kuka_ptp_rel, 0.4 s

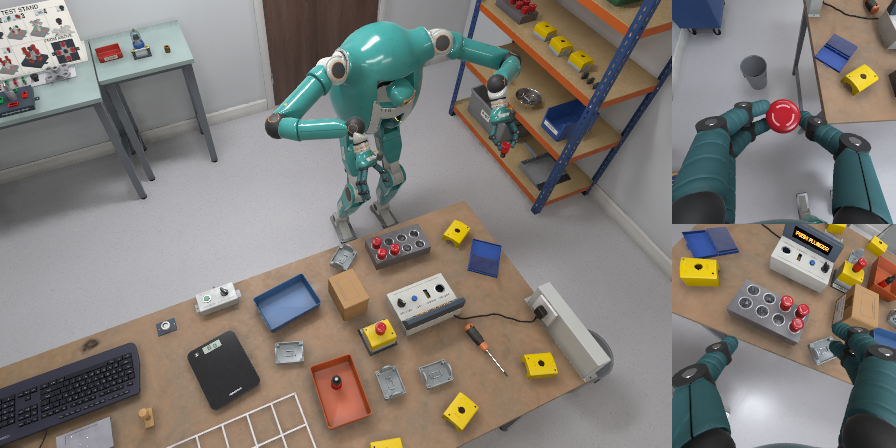R joints 48 74 -25 125 -128 75 -61, 530 -281 230, 69 7 -72, 36 -89 26, 104, tips 0 -61 146, 12 60 146, -12 60 146. L joints 45 70 -21 126 -129 78 -41, 526 280 227, 69 -8 -72, -11 -99 0, 27, tips 0 22 145, 12 -22 146, -12 -21 146. Torso joints 467. Base. Camera 1494 -874 1564, -54 24 -81, 40 91 1

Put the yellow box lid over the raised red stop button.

R: PTP_REL {A1 0.08, A2 -0.07, A3 -0.06, A4 -0.05, A5 -0.03, A6 0.05, A7 -0.02}
R: GRIP(104.4)
L: PTP_REL {A1 -0.02, A2 -0.01, A3 0.00, A4 -0.08, A5 0.01, A6 -0.06, A7 -0.06}
L: GRIP(12.2)
SET_base({forward -7.9, left 55.3, turn_left 0.01})
